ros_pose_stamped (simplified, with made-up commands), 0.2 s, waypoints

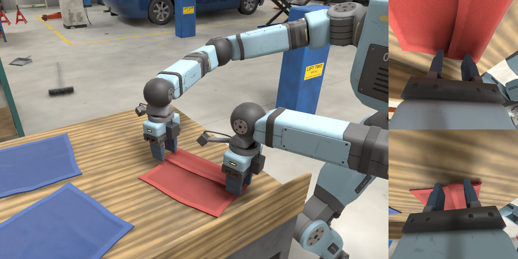R 703 -333 31, -2 5 -100, -94 -35 0, 42. L 620 -112 31, 2 -5 -100, -94 -35 0, 40. Camera 1028 312 507, -48 -73 -49, -84 55 0
right_pose: {position: {x: 0.7029, y: -0.3330, z: 0.0312}, orientation: {x: -0.820, y: 0.572, z: 0.023, w: 0.015}}
right_gripper: {position: 0.0415}
left_pose: {position: {x: 0.6201, y: -0.1123, z: 0.0312}, orientation: {x: 0.821, y: -0.570, z: 0.022, w: 0.014}}
left_gripper: {position: 0.0396}

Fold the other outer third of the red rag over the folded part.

right_pose: {position: {x: 0.7425, y: -0.3163, z: 0.0366}, orientation: {x: -0.820, y: 0.572, z: 0.023, w: 0.015}}
left_pose: {position: {x: 0.6607, y: -0.0953, z: 0.0361}, orientation: {x: 0.822, y: -0.570, z: 0.022, w: 0.014}}
left_gripper: {position: 0.0446}
